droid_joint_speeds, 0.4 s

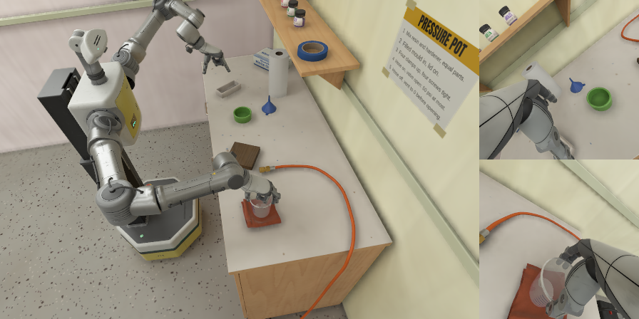R joints 58 88 -57 89 -103 56 -147, 649 -488 90, 0 0 -100, 98 -21 0, 74, tips 11 6 134, 26 97 135, 7 97 135, -11 47 60. L joints 99 78 -72 121 -99 78 -113, 530 200 222, 0 0 -100, -100 0 0, 74, tips 9 10 133, 16 -112 134, 7 -47 80, -11 -43 71. Torso joints 684. Camera 572 -1055 984, 1 65 -76, 99 -10 -7

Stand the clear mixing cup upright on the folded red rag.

[0.00, 0.00, 0.00, 0.00, 0.00, 0.00, 0.00, 0.21, 0.002, -0.030, 0.000, 0.001, 0.019, 0.000, 0.000, 0.022, 0.000, 0.000, 0.000, 0.000, 0.00, 0.00, 0.00, 0.00, 0.00, 0.00, 0.00, 0.29, 0.000, 0.000, 0.000, 0.000, 0.000, 0.000, 0.000, 0.000, 0.000, 0.000, 0.000, 0.000, 0.000]
